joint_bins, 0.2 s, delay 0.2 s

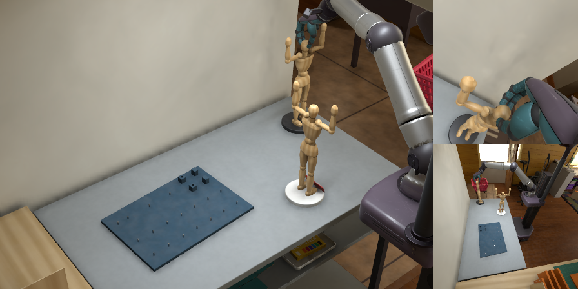R joints 16 52 -14 45 29 50 -27, 759 -213 353, 1 4 -100, 99 -10 1, 21, tips 14 28 124, 23 64 125, 5 64 125, -10 43 56, -22 42 51. Torso joints 689. Base. Camera -703 1328 1517, 62 -49 -61, -62 -79 0

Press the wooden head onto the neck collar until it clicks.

128 128 128 128 128 129 128 41 125 103 138 129 141 132 127 142 134 128 128 128 128 128 128 128 128 128 128
